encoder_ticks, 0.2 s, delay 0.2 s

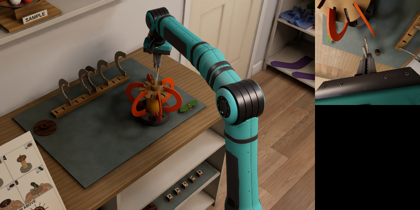R joints 10 12 83 -2 82 37, 779 -133 161, 4 -4 -100, 72 69 0, 3. Base. Camera -365 741 1176, 60 -46 -65, -59 -81 3
2161,2181,2998,2025,2977,2464,3,0,0,2048

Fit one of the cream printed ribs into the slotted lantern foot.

2212,2100,3099,1981,2952,2731,0,0,0,2048
